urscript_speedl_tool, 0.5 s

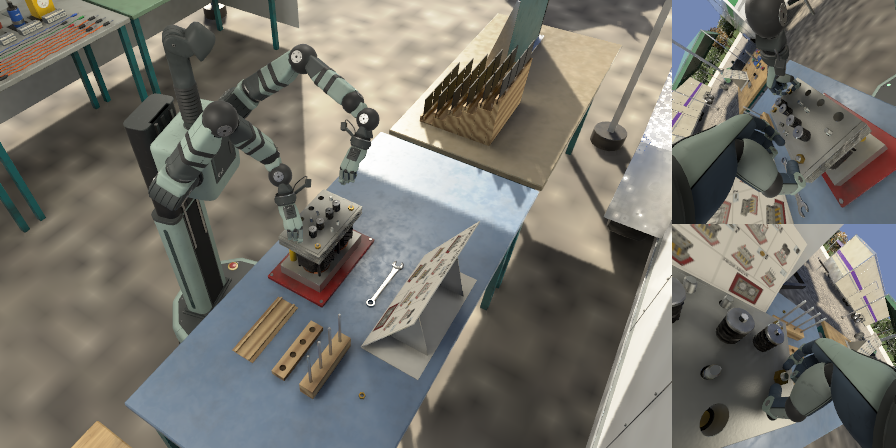R -138 1233 1078, -1 100 0, 31 0 -95, 14, tips 14 20 90, 14 58 92, 5 36 62, -9 34 55. L 23 1147 1239, 0 100 0, 50 0 86, 15, tips 14 -20 91, 14 -58 91, 5 -37 63, -8 -34 55. Base. Camera 1428, -1 74 68, 100 1 0

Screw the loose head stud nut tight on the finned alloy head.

speedl(in_tool([0.000, 0.000, 0.000, 0.00, 0.00, -0.10]), a=5) # right
rq_move(237) # right
set_thumb([0.000, 0.011, 0.000]) # right
set_index([0.002, -0.006, -0.001]) # right
set_middle([0.000, 0.000, 0.000]) # right
set_ring([0.000, 0.000, 0.000]) # right
speedl(in_tool([0.000, -0.001, 0.000, 0.00, 0.00, 0.00]), a=5) # left
rq_move(210) # left
set_thumb([0.000, 0.000, 0.000]) # left
set_index([0.000, 0.000, 0.000]) # left
set_middle([0.000, 0.000, 0.000]) # left
set_ring([0.000, 0.000, 0.000]) # left
set_base([0.000, 0.000, 0.000])
